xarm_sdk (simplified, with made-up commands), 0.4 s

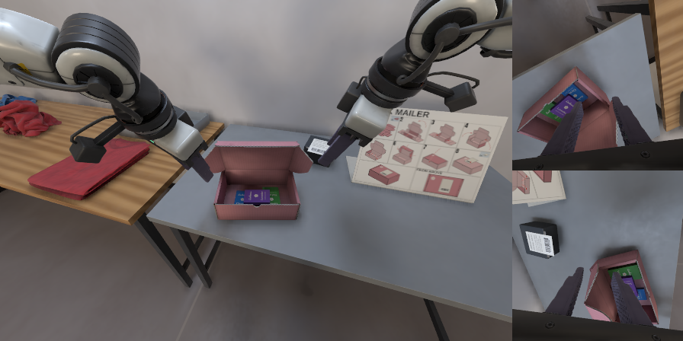R 495 -175 1011, 42 8 -91, -79 53 -32, 50. L 468 139 977, 42 -6 -90, 51 84 18, 52. Base. Head 0 40. Camera 155 0 1238, 77 0 -64, 0 -100 0
right.set_servo_cartesian([495.1, -175.2, 1011.0, -160.8, 16.4, -118.0])
right.set_gripper_position(329)
left.set_servo_cartesian([468.0, 139.0, 976.8, 168.8, 22.8, 144.4])
left.set_gripper_position(344)
base.move(0.0, 0.0, 0.0)
head.move(-0.1, 40.1)

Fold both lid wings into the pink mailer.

right.set_servo_cartesian([515.9, -153.3, 985.6, -165.2, 22.7, -133.4])
left.set_servo_cartesian([516.1, 147.9, 982.8, 165.4, 22.7, 134.5])
left.set_gripper_position(334)
head.move(-0.1, 40.0)
